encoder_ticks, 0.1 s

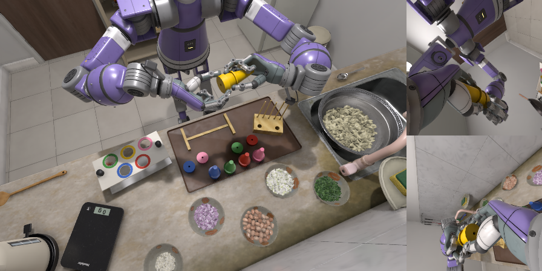R joints 84 54 -47 115 103 -45 99, 468 -32 399, -17 99 1, 86 15 -48, 42, tips 16 16 124, 24 72 126, 6 73 126, -10 42 56. L joints 92 33 -55 77 -20 85 22, 460 2 398, 11 -99 3, 99 11 -2, 32, tips 16 -23 124, 23 -69 125, 5 -70 124, -10 -43 56. Torso joints 493. Base. Camera 806 -199 855, -42 13 -90, 34 94 -2
3009,2667,1512,3354,3222,1540,3177,42,16,16,124,24,72,126,6,73,126,-10,42,56,3092,2427,1426,2928,1818,3011,2297,32,16,-23,124,23,-69,125,5,-70,124,-10,-43,56,493,0,0,2048

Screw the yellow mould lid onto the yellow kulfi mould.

3050,2653,1494,3328,3250,1466,3251,27,19,48,115,22,56,121,6,57,120,-10,43,56,3134,2434,1430,2949,1711,3032,2197,17,19,-62,108,21,-49,118,5,-48,115,-10,-44,56,493,0,0,2048
